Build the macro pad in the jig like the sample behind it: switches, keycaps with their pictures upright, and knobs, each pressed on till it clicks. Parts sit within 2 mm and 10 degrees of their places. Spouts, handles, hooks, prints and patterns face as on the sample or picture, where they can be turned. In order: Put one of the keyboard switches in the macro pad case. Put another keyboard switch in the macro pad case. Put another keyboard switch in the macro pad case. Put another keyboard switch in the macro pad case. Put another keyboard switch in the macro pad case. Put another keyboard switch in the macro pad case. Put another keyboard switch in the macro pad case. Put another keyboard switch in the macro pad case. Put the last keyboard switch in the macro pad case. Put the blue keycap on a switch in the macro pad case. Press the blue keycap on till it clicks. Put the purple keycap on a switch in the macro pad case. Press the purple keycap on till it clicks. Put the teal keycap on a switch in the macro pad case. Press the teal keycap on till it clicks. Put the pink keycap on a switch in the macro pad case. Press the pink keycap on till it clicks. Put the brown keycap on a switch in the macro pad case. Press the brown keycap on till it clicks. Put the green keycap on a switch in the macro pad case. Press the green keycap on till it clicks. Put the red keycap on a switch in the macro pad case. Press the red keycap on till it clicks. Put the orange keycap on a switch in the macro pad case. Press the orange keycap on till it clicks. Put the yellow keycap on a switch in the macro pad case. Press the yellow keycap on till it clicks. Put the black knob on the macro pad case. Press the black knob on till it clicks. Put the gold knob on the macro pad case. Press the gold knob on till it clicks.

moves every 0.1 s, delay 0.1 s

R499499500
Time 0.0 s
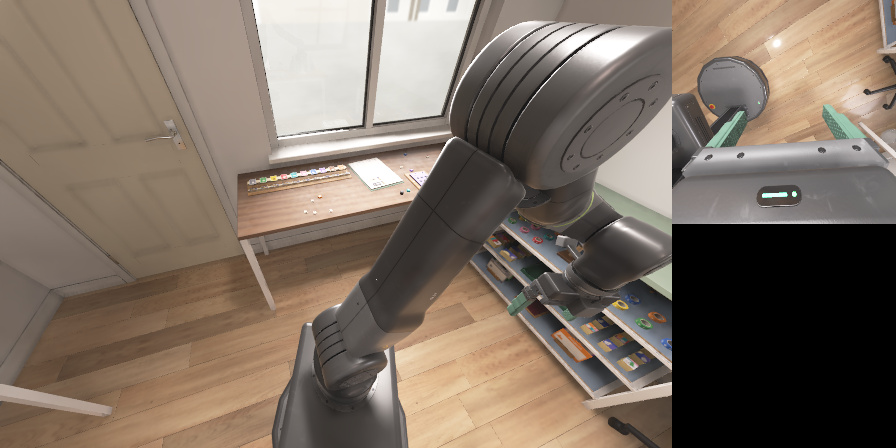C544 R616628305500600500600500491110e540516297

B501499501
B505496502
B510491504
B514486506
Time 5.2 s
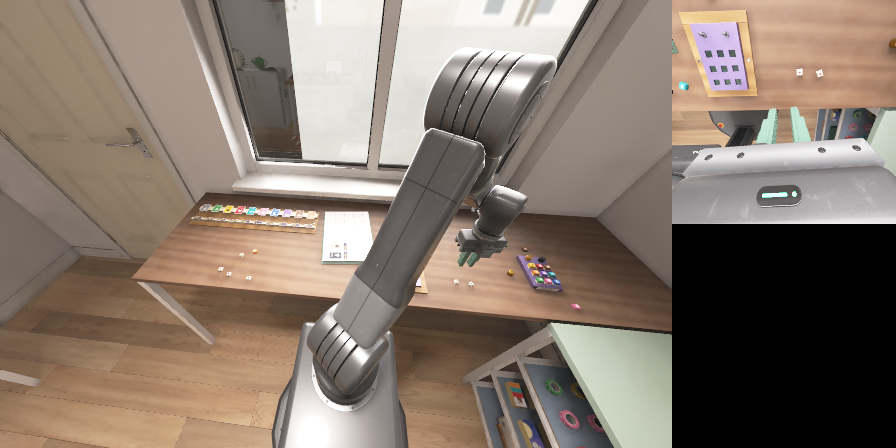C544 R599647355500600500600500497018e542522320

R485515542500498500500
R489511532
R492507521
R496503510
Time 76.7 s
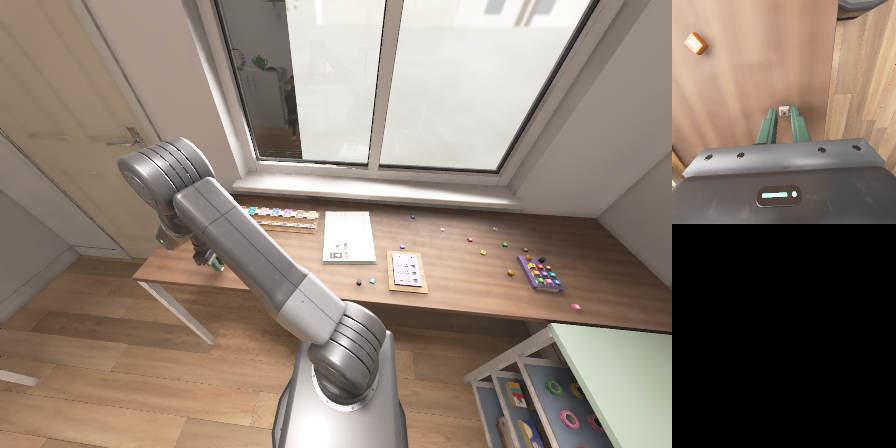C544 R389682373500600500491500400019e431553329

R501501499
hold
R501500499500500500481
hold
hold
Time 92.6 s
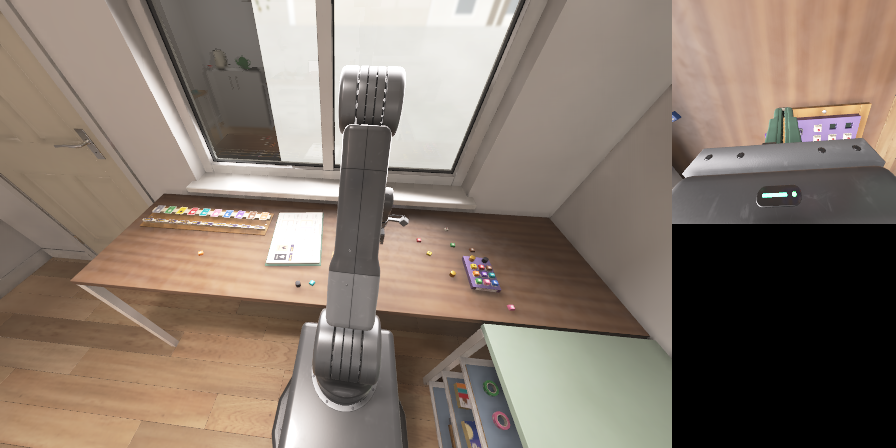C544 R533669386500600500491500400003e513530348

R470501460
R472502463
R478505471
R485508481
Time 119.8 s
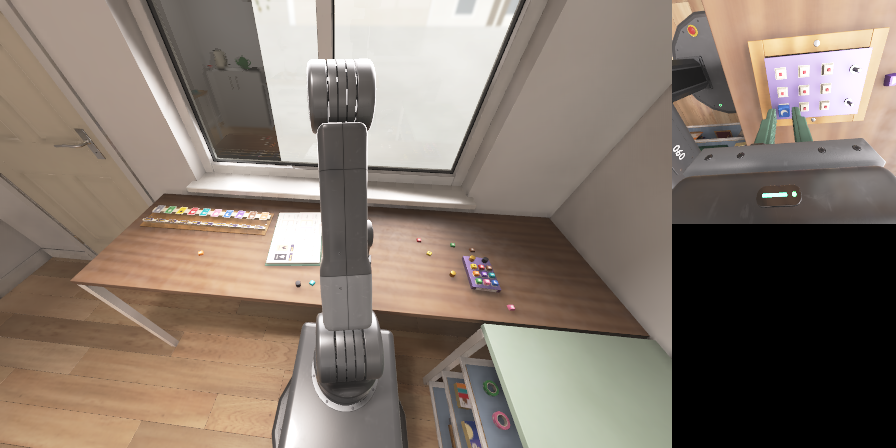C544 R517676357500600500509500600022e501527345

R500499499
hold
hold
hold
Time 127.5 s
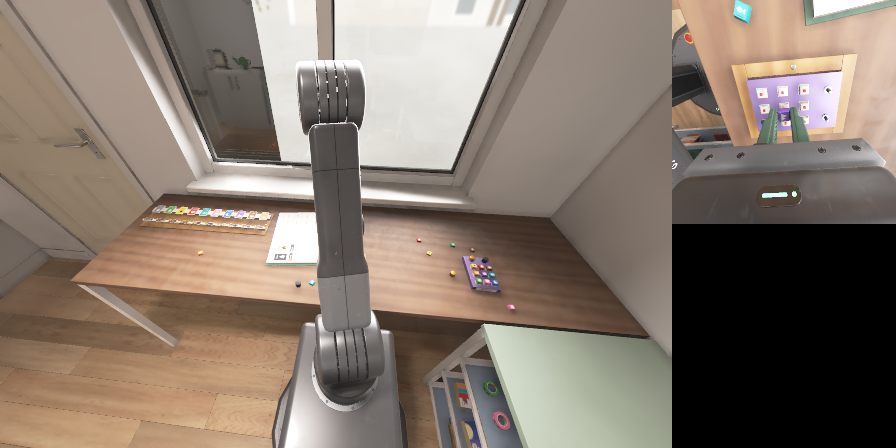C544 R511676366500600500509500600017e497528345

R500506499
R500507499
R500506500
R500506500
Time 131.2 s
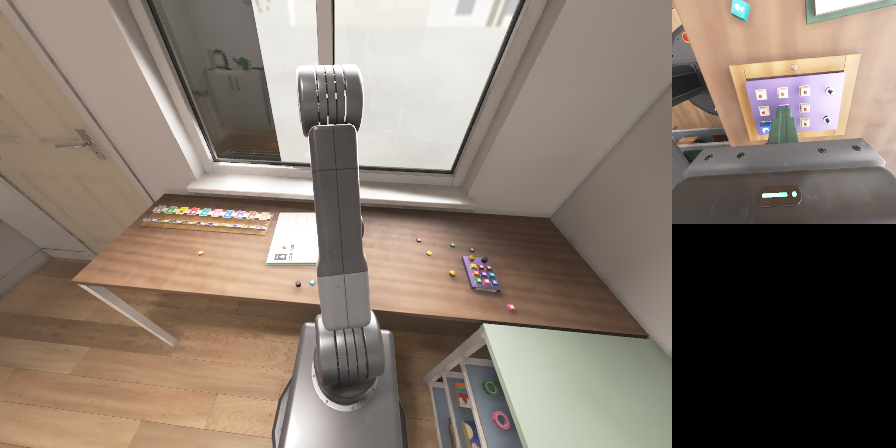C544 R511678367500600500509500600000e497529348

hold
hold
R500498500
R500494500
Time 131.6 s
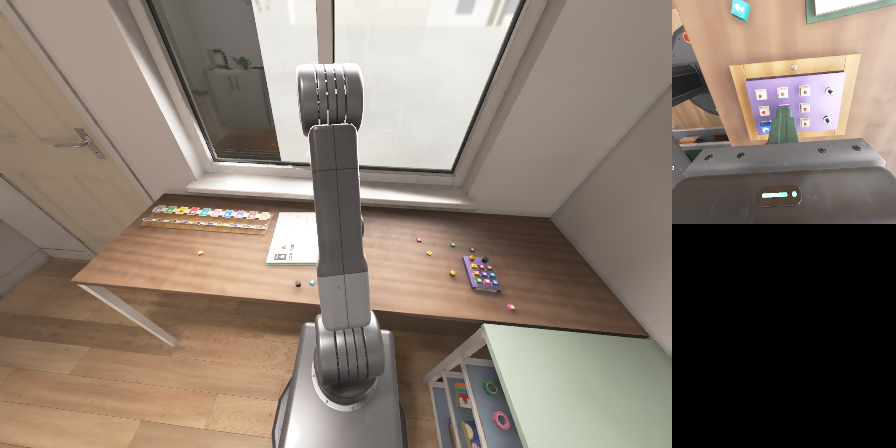C544 R511677366500600499509501600000e497529347

R499489499500498500500
R497487498500496500530
R492491497501492500500
R487496496500487500500
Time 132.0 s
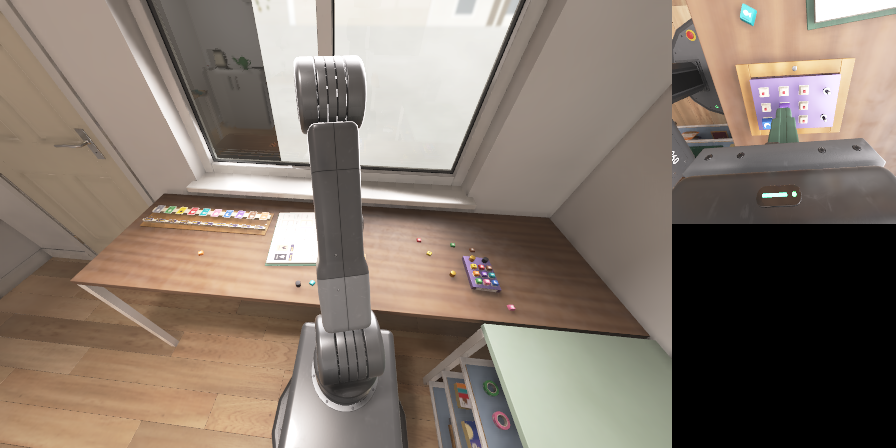C544 R509673366500600500504500600000e497526343

R483499496500483500500
R481499495500482500500
R480499494500482500500
R479500494500481500500
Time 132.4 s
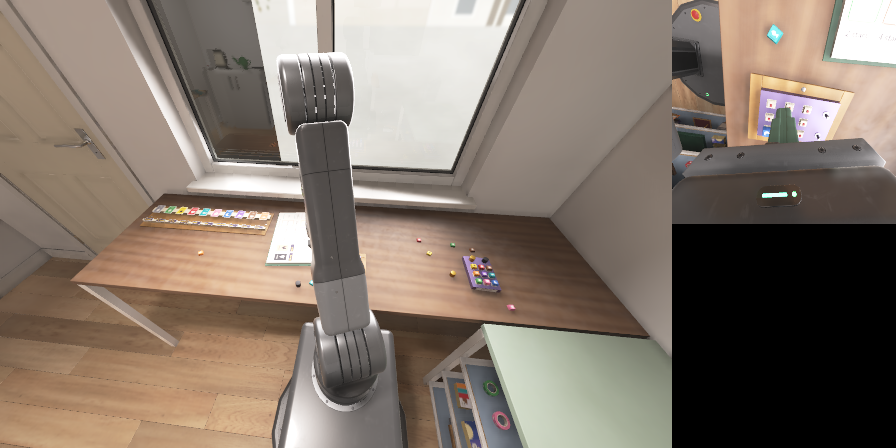C544 R502672364500600500479500598000e492525340

R479500495500481501500
R480500495500481501500
R480499495500481500500
R480499495500481500500
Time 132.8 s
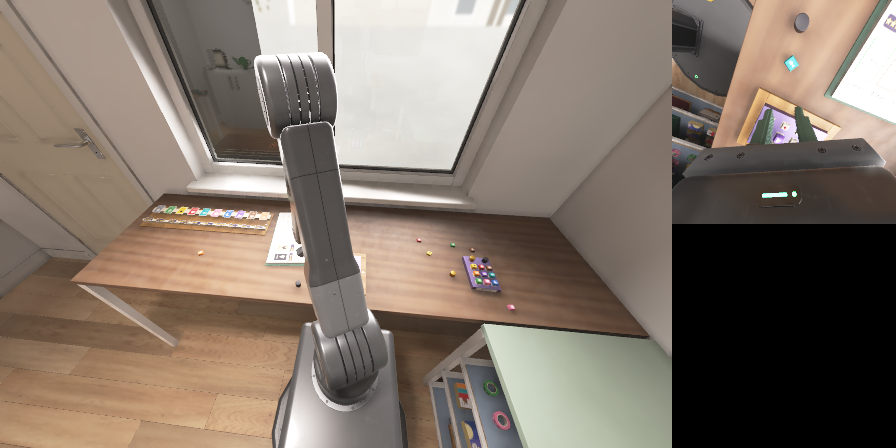C544 R493672362500600500451500587030e486525337

R480500495500482501500
R480500495500482501500
R481501495500482500500
R482503495500483500500
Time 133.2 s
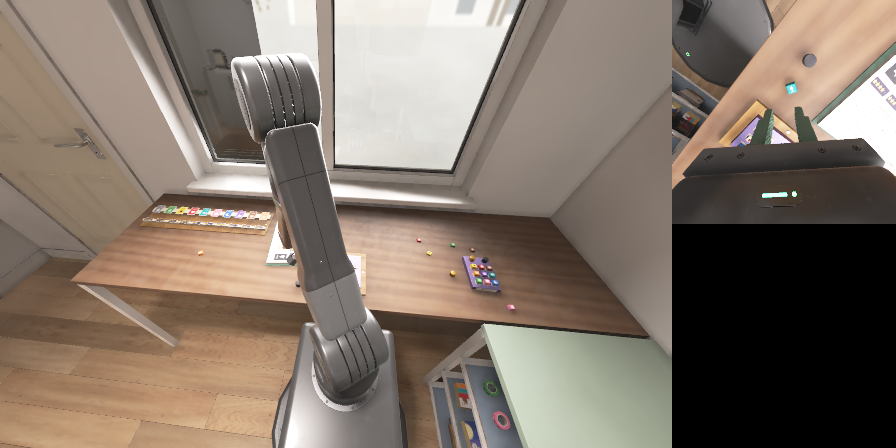C544 R483672360500600500428500569030e479525335

R486507496500486500500
R491509498500490501500
R496508499500495501500
R499506499
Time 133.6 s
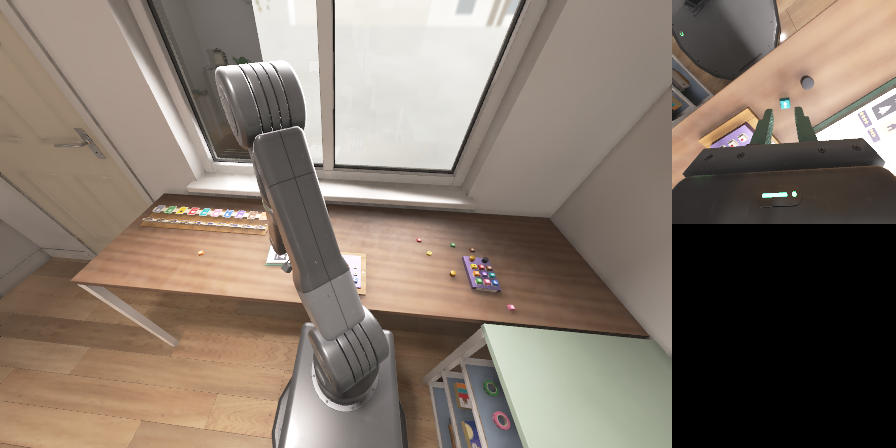C544 R478676358500600500416500555030e474527335

R501503499500500500500
hold
hold
hold
R500505499
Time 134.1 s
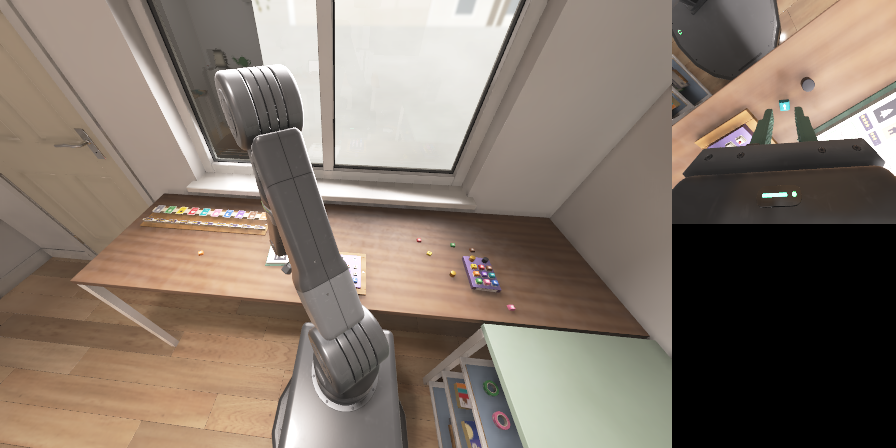C544 R478677358500600500416500554030e472528337

R500511500500499500500
R500515500
R501515500500499500500
R501512500
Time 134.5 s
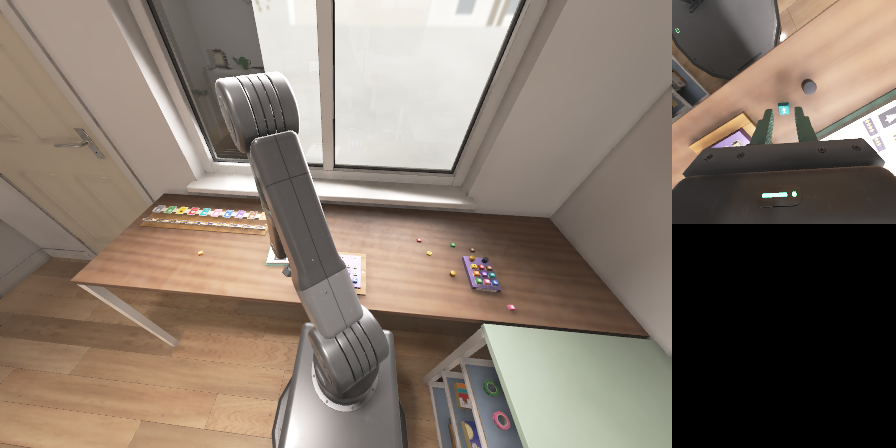C544 R478681358500600500416500554030e470532341

R501509500
R500506499
R500503499
R501501499
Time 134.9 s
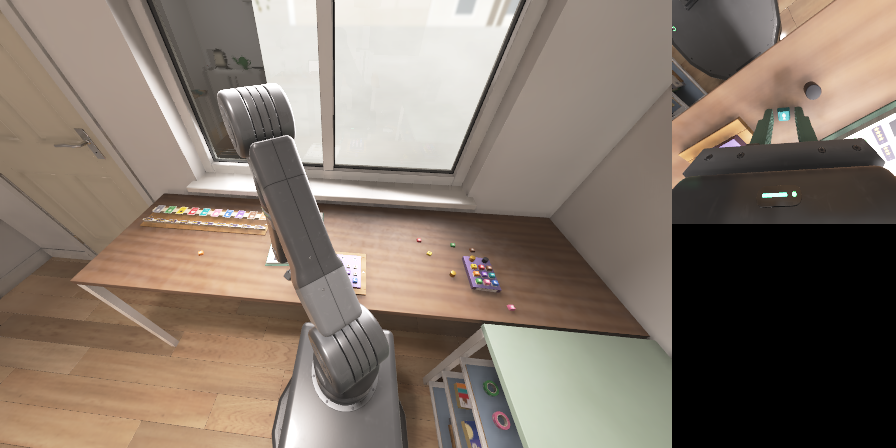C544 R478686359500600500415500553030e467536345

R501501500
R501501500500500500470
hold
hold
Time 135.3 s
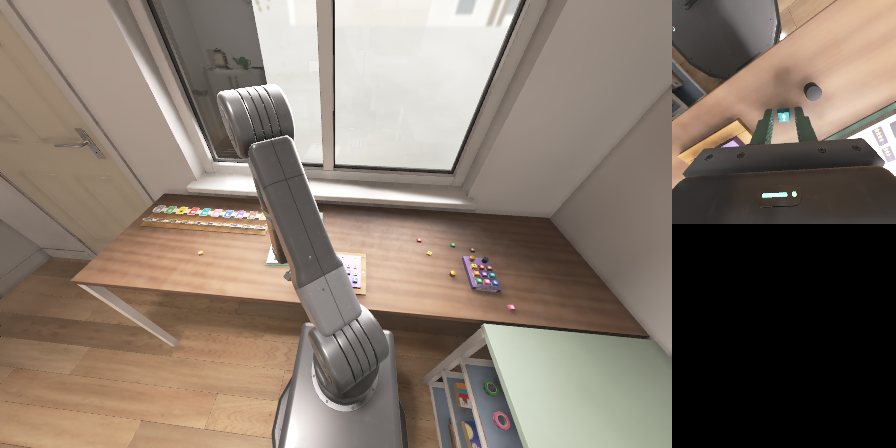C544 R478686359500600500415500553030e467536345

hold
hold
hold
R501498499
R501494499
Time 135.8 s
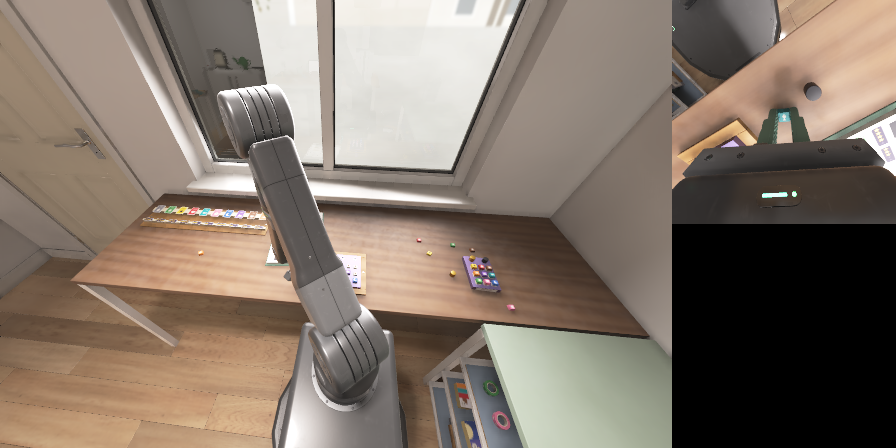C544 R478686359500600500415500553017e467536345

R503487500500502500500
R506479500500505500500
R511475501500509500500
R517476502500514500500
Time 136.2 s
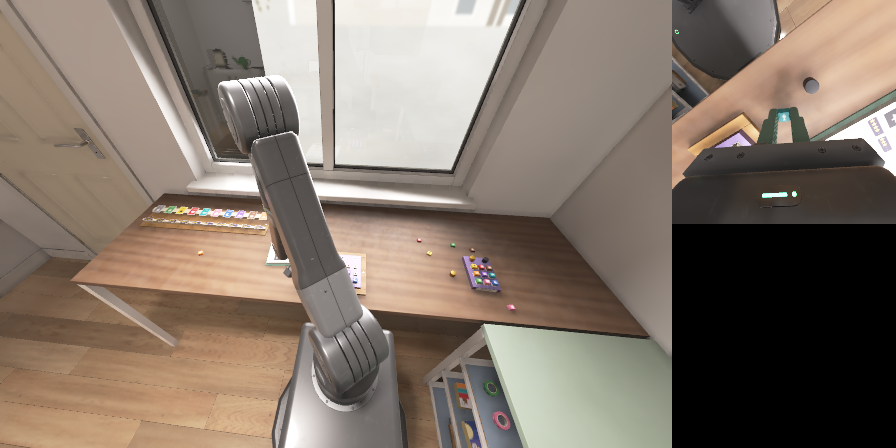C544 R479680359500600500417500556017e471531341

R522482503500517500500
R523490504500517500500
R524496504500518500500
R524499504501518500500
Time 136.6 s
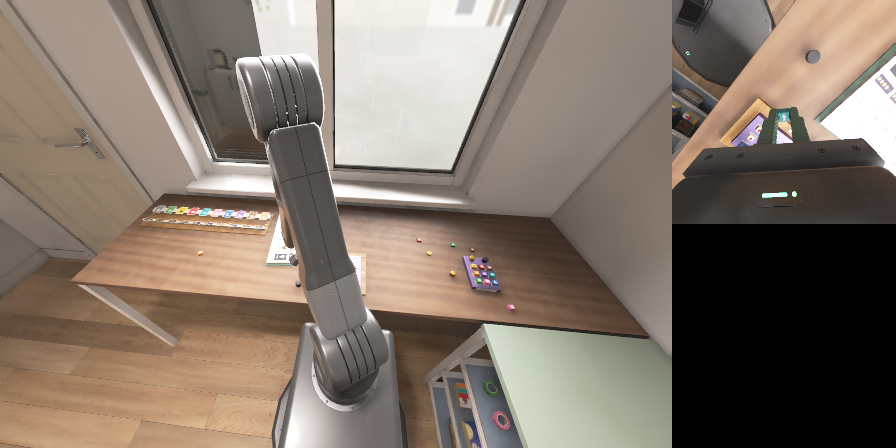C544 R487673360500600499433500574017e481525336

R524499504501518499500
R523499504500518499500
R523500503500518500500
R524500503500518500500
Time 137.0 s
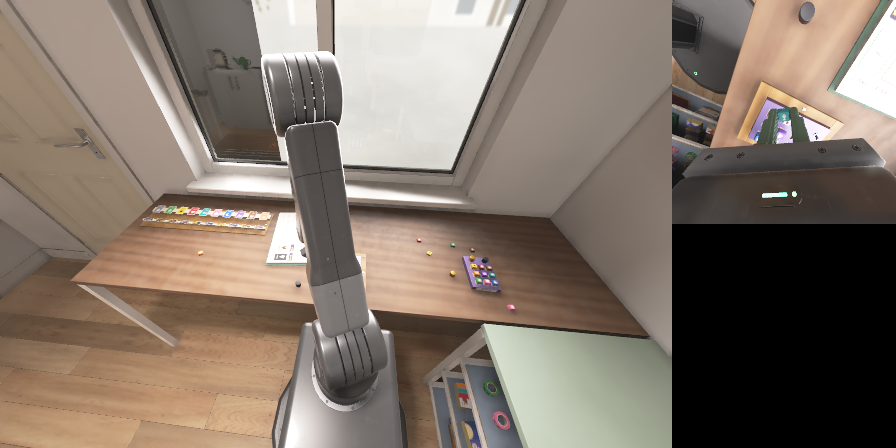C544 R498672362500600500456500590017e489525338

R524500504500518500500
R524500504500518500500
R523500503500517499500
R522500502500517499500
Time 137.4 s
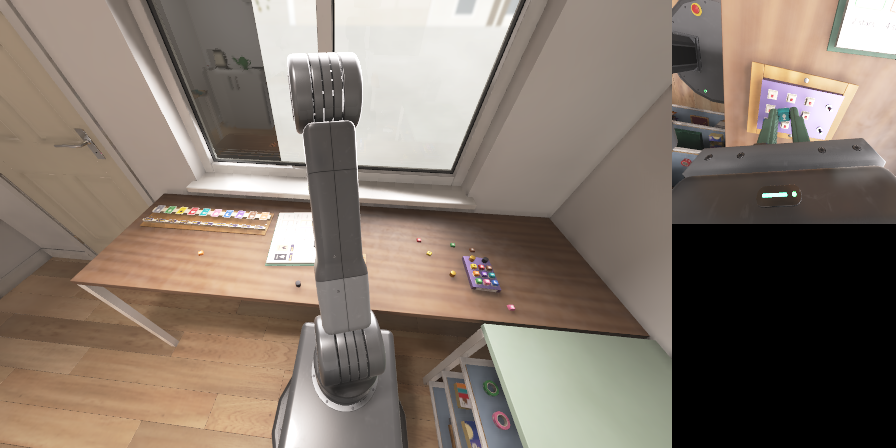C544 R508672364499600500483500599017e496525341

R518502502500515500500
R513506502500512500500
R508507501500507499500
R504506500
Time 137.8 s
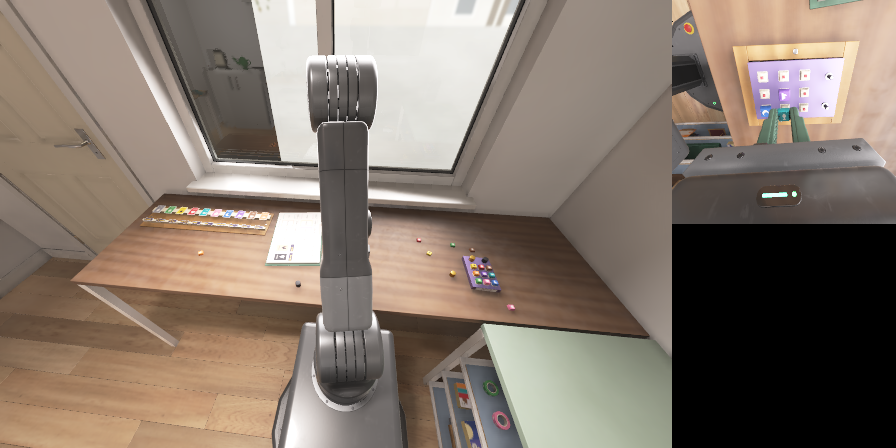C544 R516674365500600500506500600017e502526344

R501503499500501500500
hold
hold
hold
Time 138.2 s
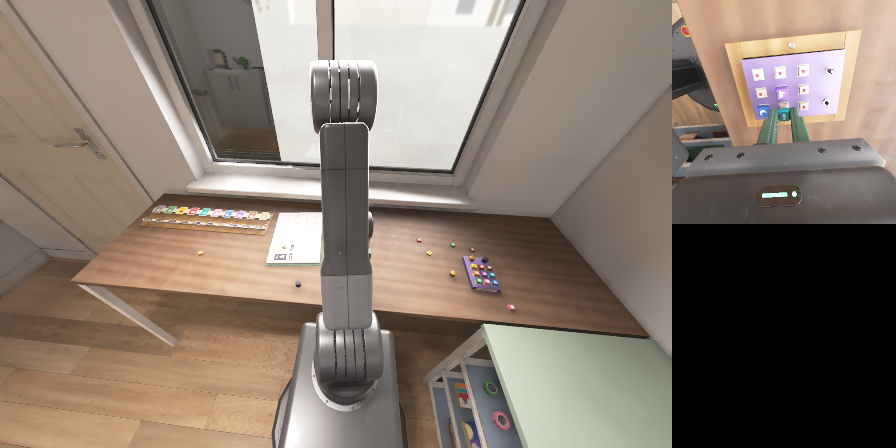C544 R517676365500600500509500600017e502528346

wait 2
R499503499
R499506499
R499507499
R500506499
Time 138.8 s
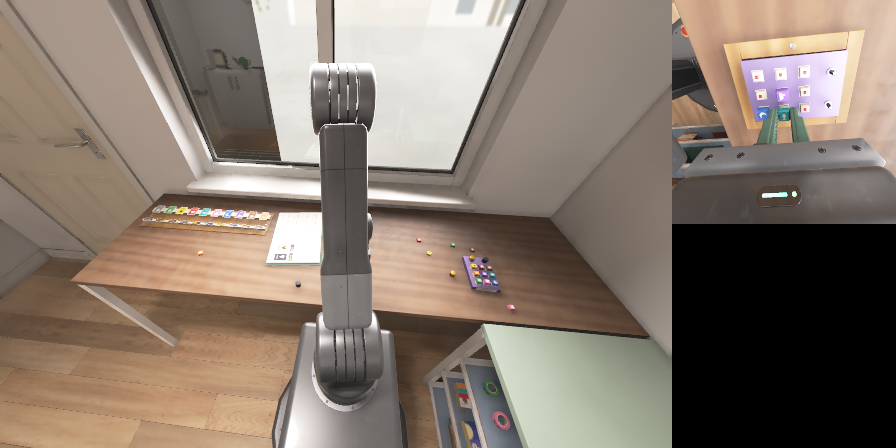C544 R517677365500600500509500600017e502529347

R500506499
R500505500
R500503499
hold
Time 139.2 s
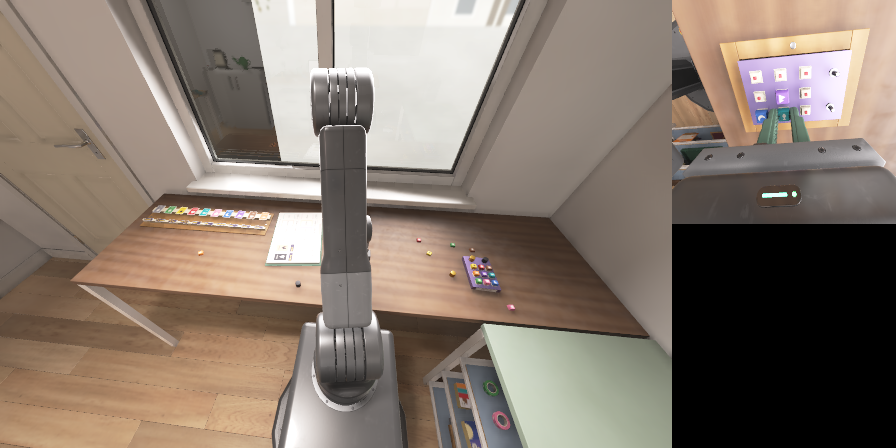C544 R517679366500600500509500600017e502531350

hold
R500502499500500500510
R500502499500500500505
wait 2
R500498498
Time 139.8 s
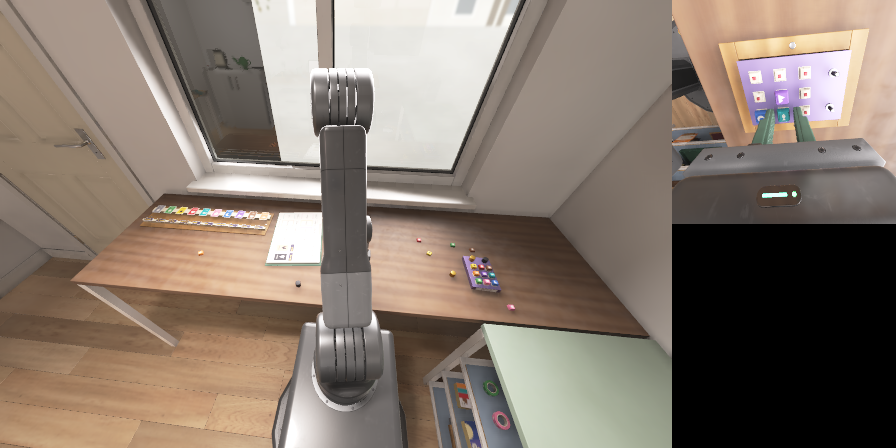C544 R517680366500600500509500600026e502531350

R500492499
R500490500
R500492500
R501496499
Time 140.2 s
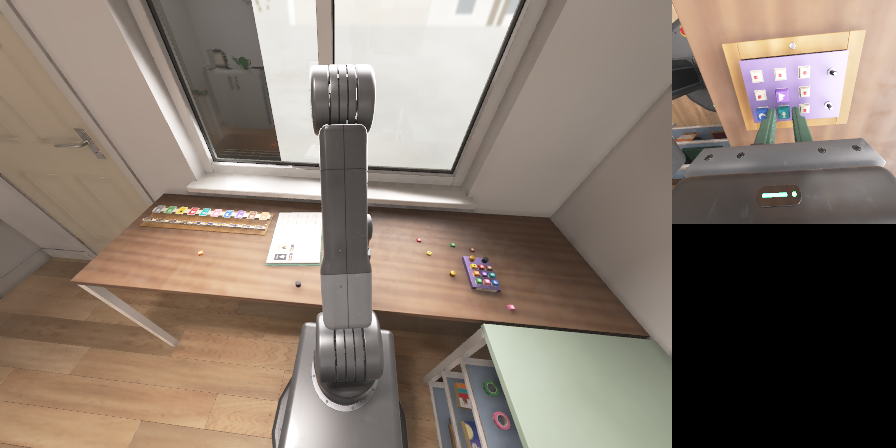C544 R517677365500600500509500600022e502529348

R501498499
hold
hold
R500500500500500500478
hold
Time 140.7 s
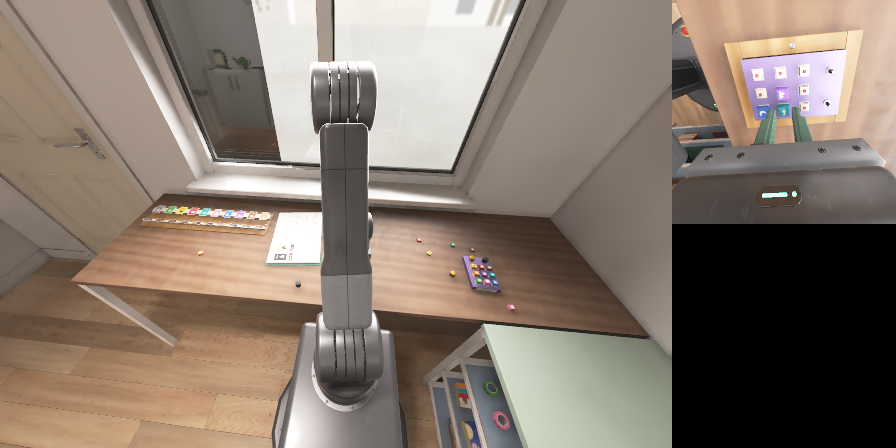C544 R517676365500600500509500600022e502528346

hold
R500499499
hold
hold
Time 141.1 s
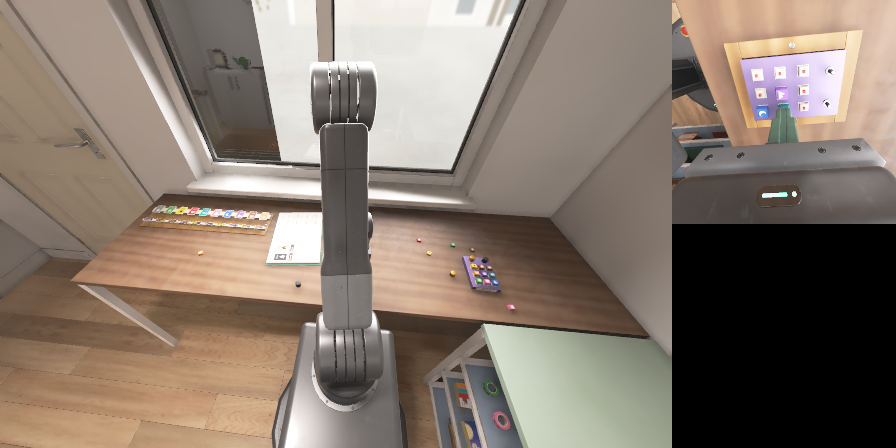C544 R517676366500600500509500600000e502528346

R500502499
R500506499
R500508499
R500509499
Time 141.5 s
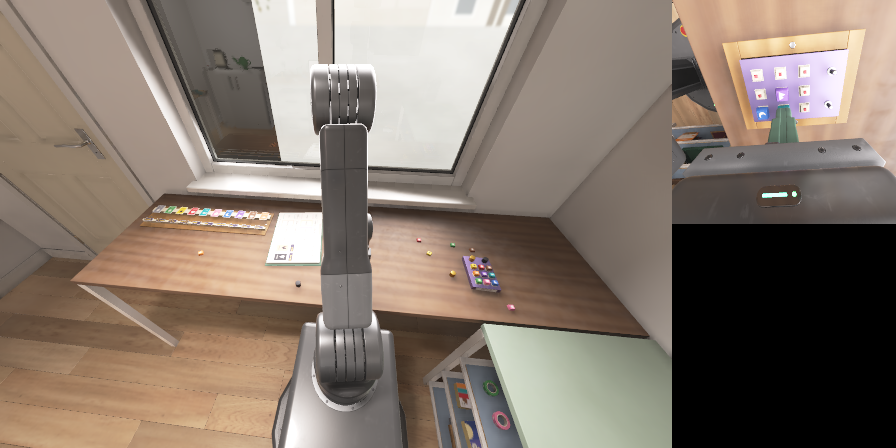C544 R517677366500600500509500600000e502529348

R500512500
R500513500
R500510500
R500504500
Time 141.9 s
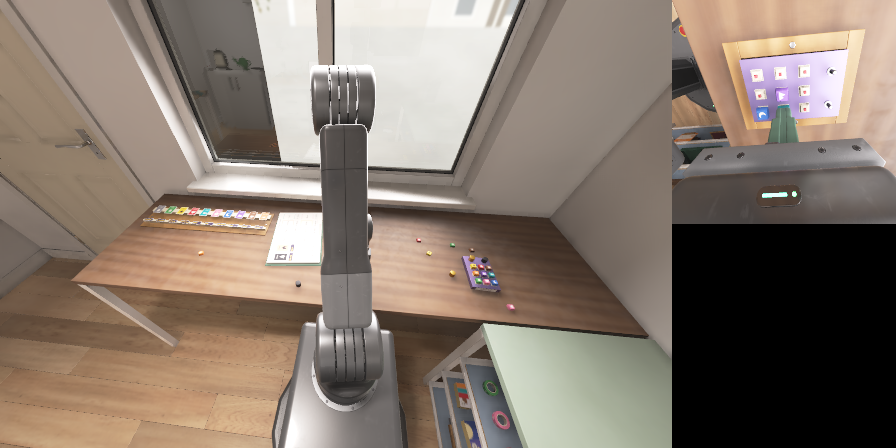C543 R517678366500600500509500600000e502530349

R500501499
hold
hold
R500498500
R500494499
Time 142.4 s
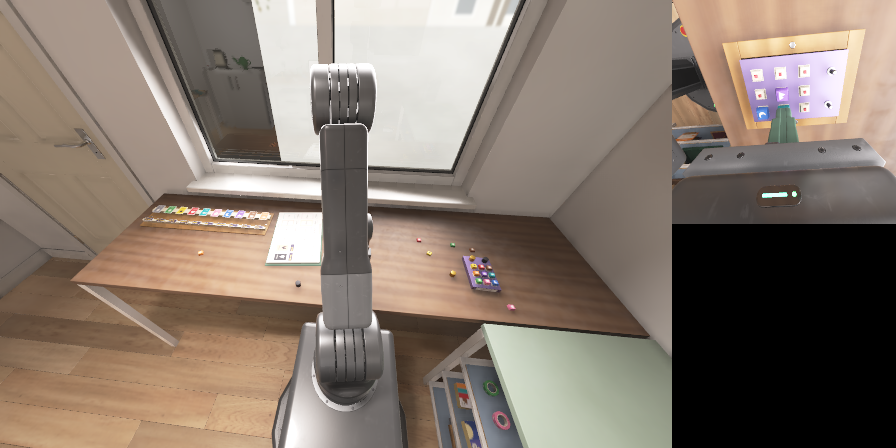C544 R517677365500600500509500600000e502529348

R503489498500501500500
R509487497500503500530
R521491495501508500500
R533496492500512500500
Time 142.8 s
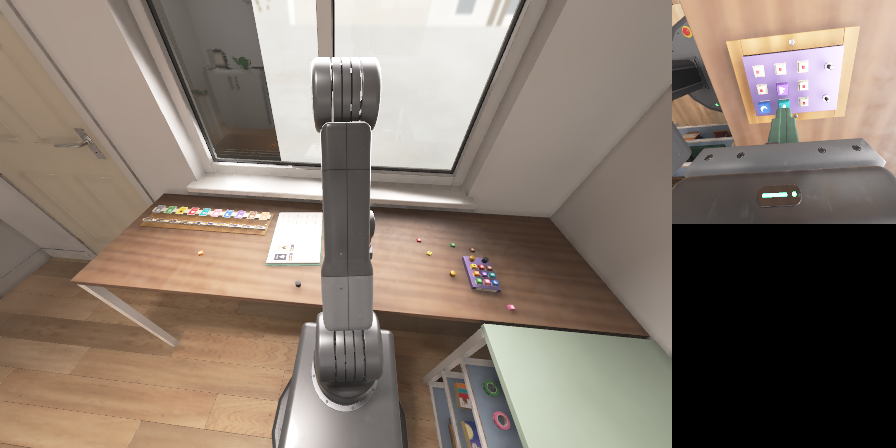C544 R519673365500600500511500599000e504526343

R544499489500515500500
R550499488500517500500
R552499487500517500500
R552500488500517499500
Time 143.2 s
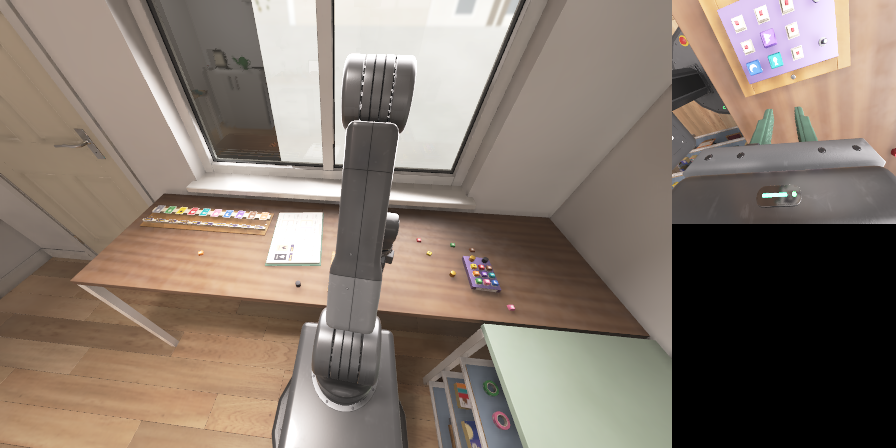C544 R537672361499600500533500595030e517526341

R552500488500518499500
R553500487500518499500
R553500487500517499500
R552500488500517499500
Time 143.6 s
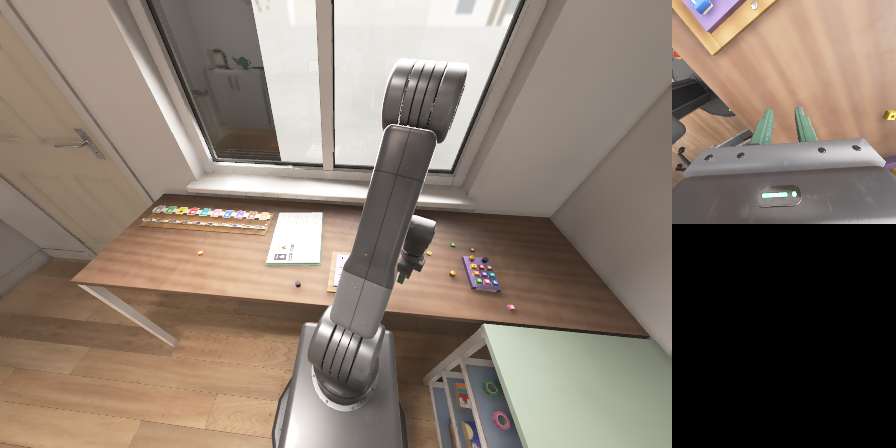C544 R561672356499600500557500582030e533527338

R552500488499518500500
R553499488499518500500
R552499487500517499500
R551499487500517499500
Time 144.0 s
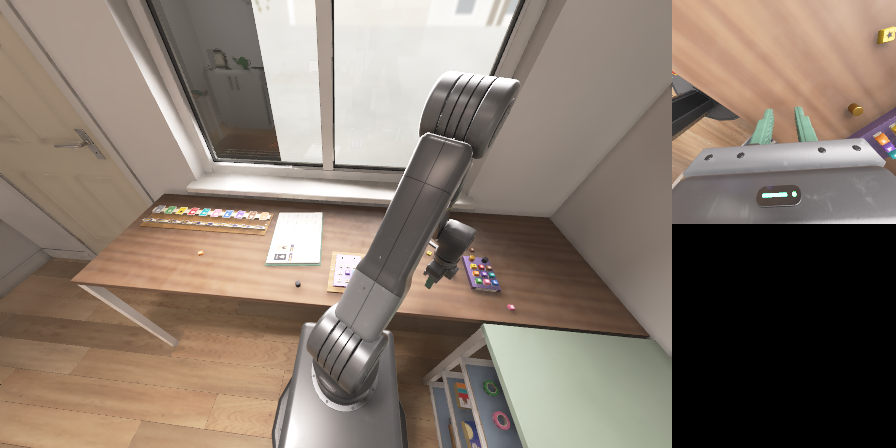C544 R587672350499600500579501561030e551531332

R551500488500517499500
R552500488500517499500
R552499488500517499500
R551499488500518499500
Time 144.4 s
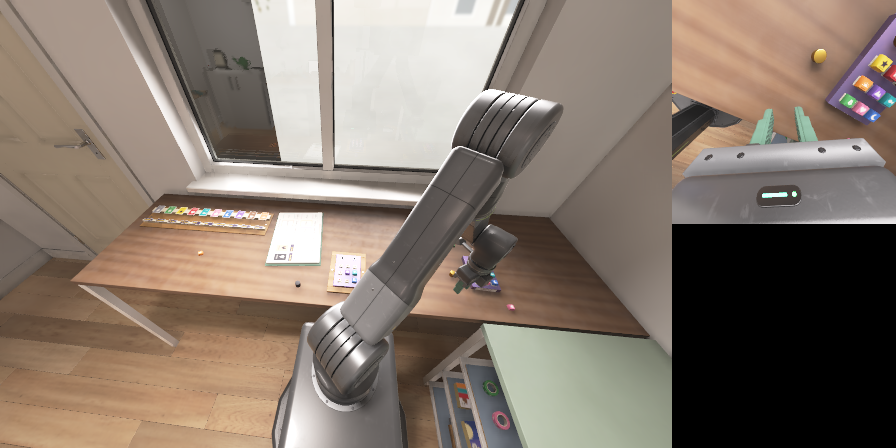C544 R607673345499600500591500541030e561536329

R551499488499518500500
R551500487499517500500
R549501488500517499500
R545502489500516499500
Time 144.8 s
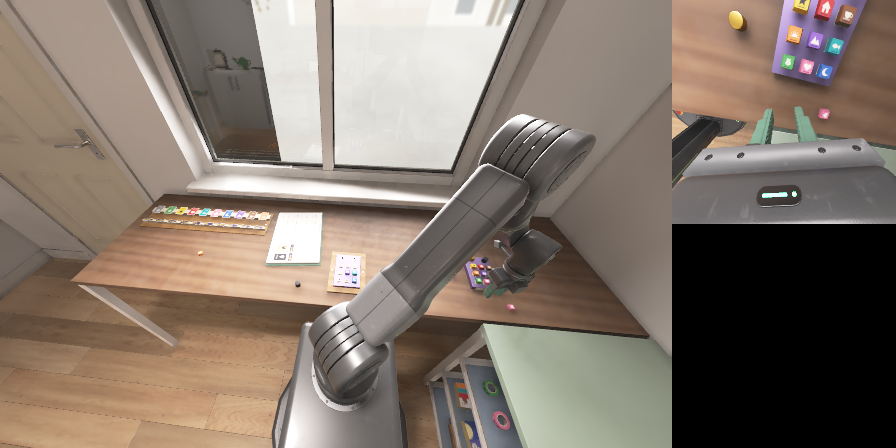C544 R631673340499600500599501515030e573543325

R535506492500513499500
R523509494500509499500
R511508497
R503505499500501499500
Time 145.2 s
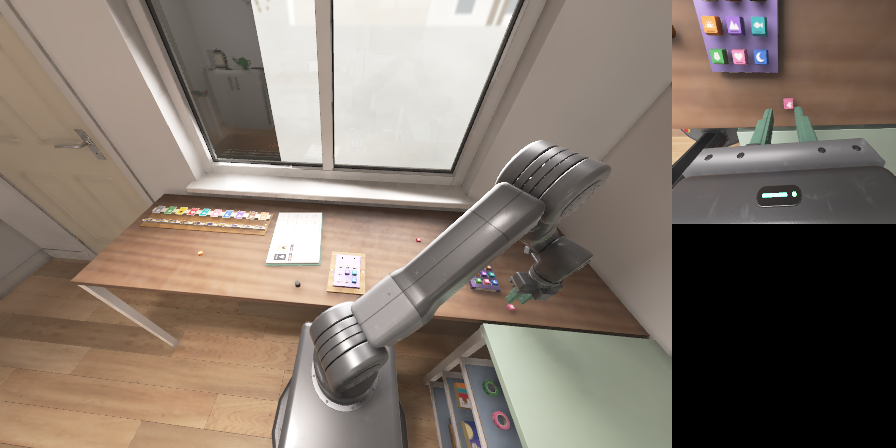C544 R647675336500600500600500495030e582551323

R500502500
hold
hold
hold
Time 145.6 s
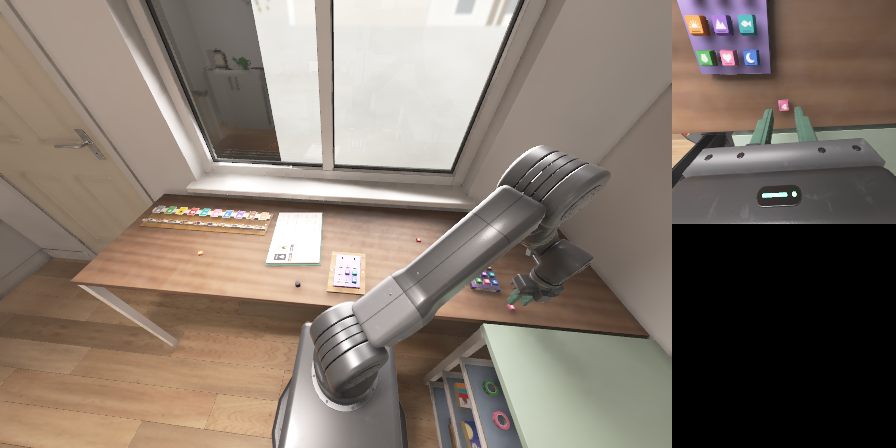C544 R648677336500600500600500494030e583553323

hold
hold
R498499499
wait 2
R499499500
hold
R499500500
R499504499
R500510499
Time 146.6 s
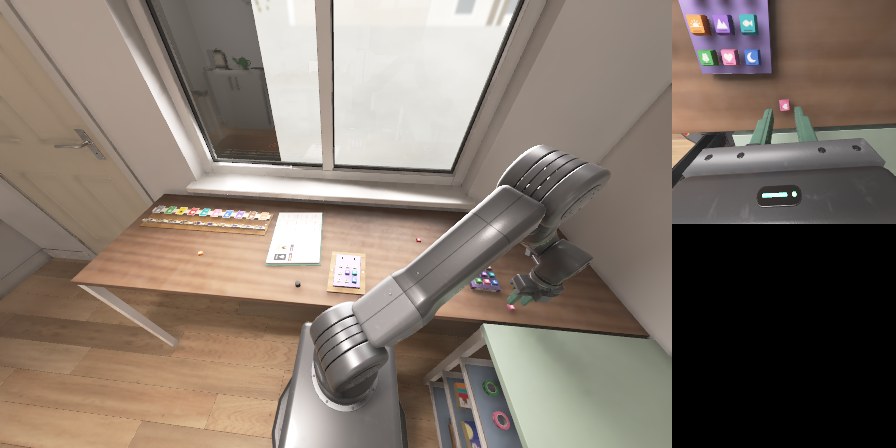C544 R647677336500600500600500494030e583553323

R500514499500499500500
R500515500
R500511500501499500500
R499508499
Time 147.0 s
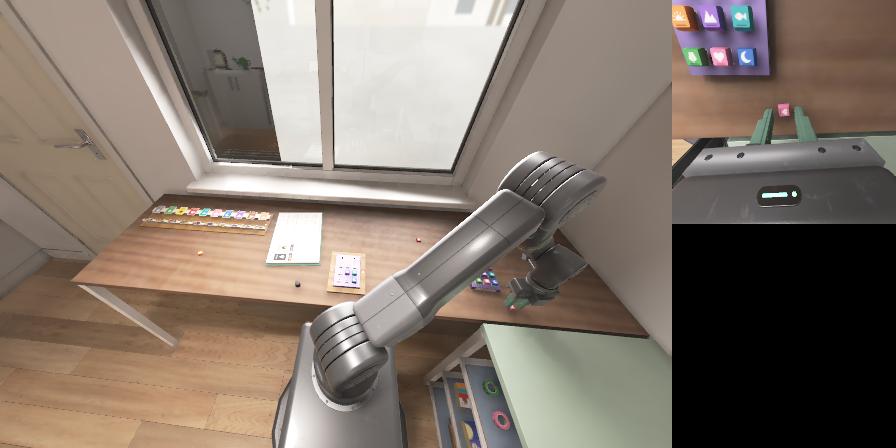C544 R648683336500600500600500495030e585556324

R499505499500500500500
R499503500
R499501500
hold
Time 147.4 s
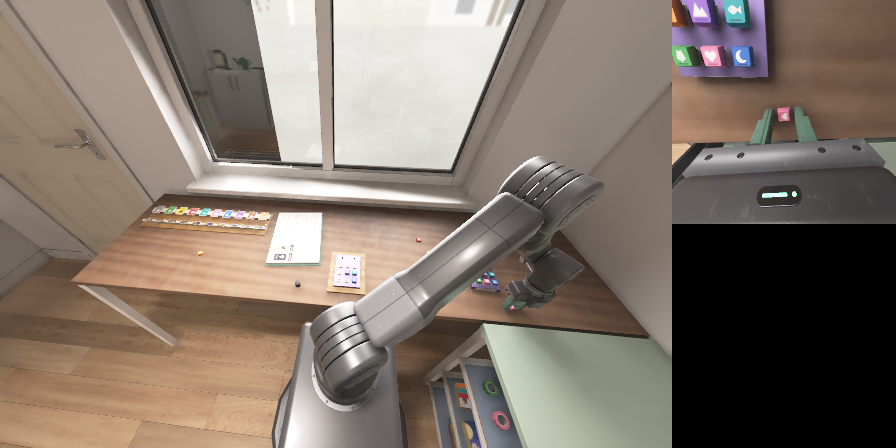C544 R648686336500600500600500496030e586558324

hold
R499500500500500500470
hold
hold
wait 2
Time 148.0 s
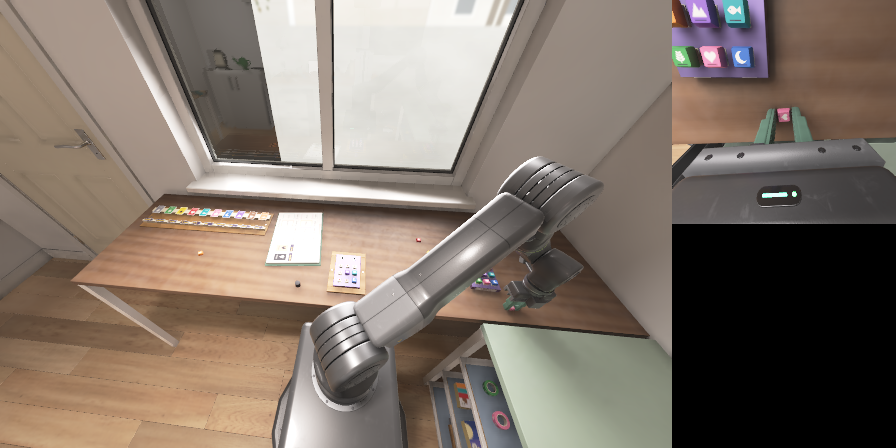C544 R648686336500600500600500496017e586558325

hold
R499499499
R499496499
R498490500
R491481501500497500500
R481475503500493500500
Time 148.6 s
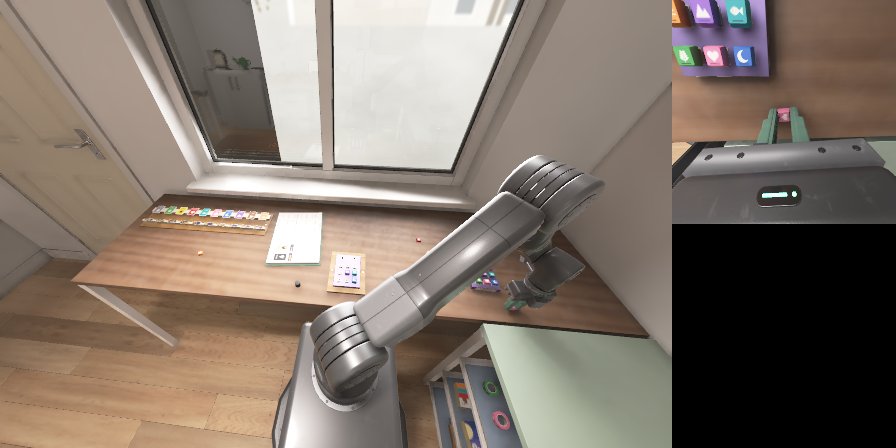C544 R647684336500600500600500496017e585557324

R467475505500489500500
R456478507500486500500
R449485508500484500500
R447493508500484500500
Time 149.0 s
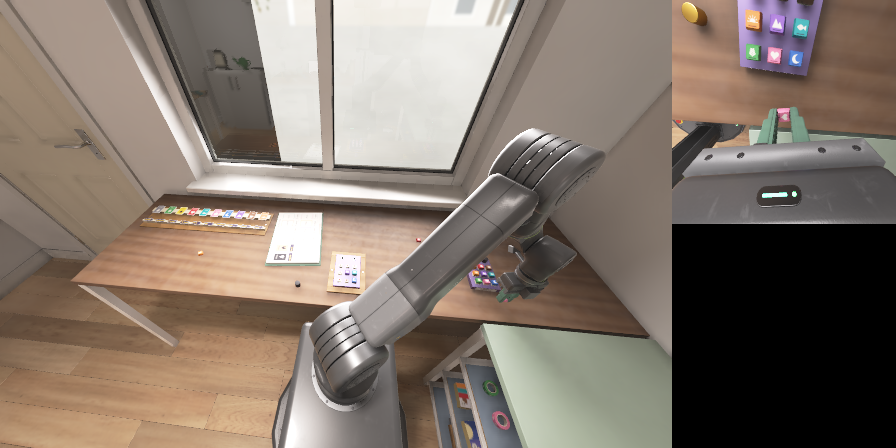C544 R634674338500600500599500511017e575545324

R446498508500484501500
R446499508500483501500
R446499509500483500500
R446499509500483500500
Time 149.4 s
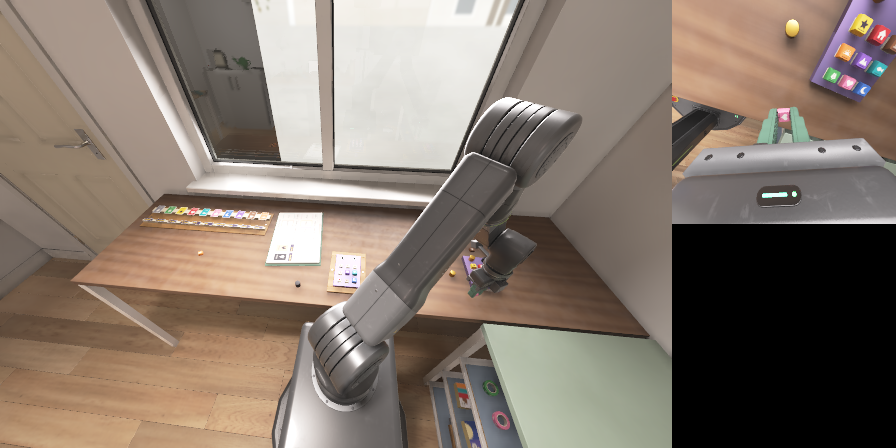C544 R611672342500600500593500536017e562536327

R446499508500483501500
R446500508500484501500
R446500508500484500500
R445499508501483500500
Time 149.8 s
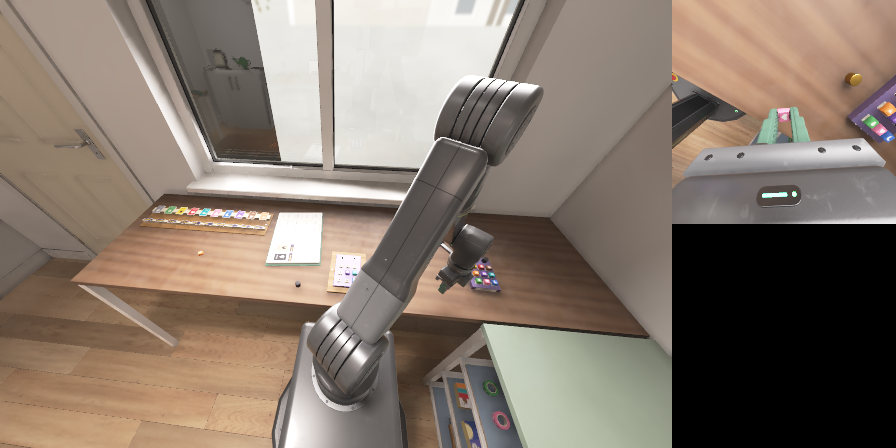C544 R587672346500600500581500559017e549530331

R445499508501483501500
R446499509500484501500
R446500509500484500500
R446500509500483500500
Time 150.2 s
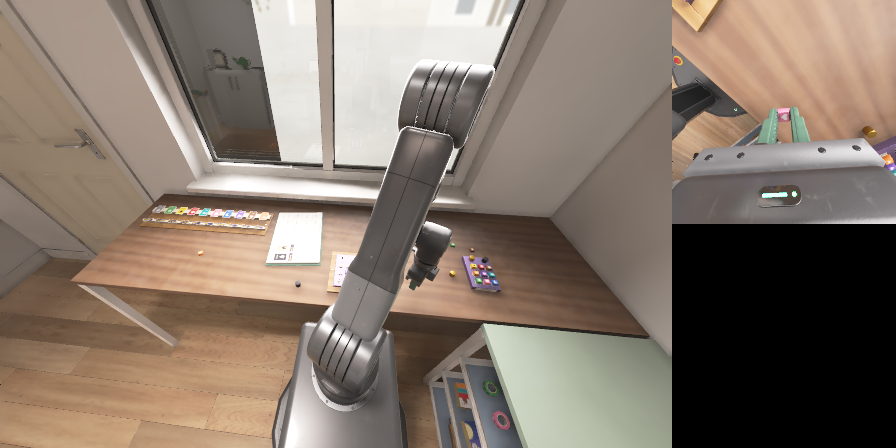C544 R563672350500600500563500578017e535526335

R446500509500483501500
R446499509500484501500
R446499509500484501500
R446500508500483501500
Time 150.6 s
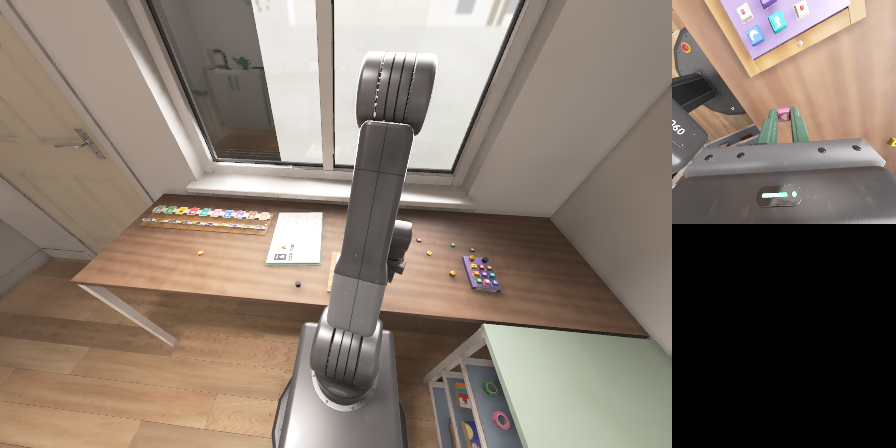C544 R539672353501600500541500591017e518524339

R449501508501484501500
R453501508501485501500
R463504507500488501500
R474507505500491501500
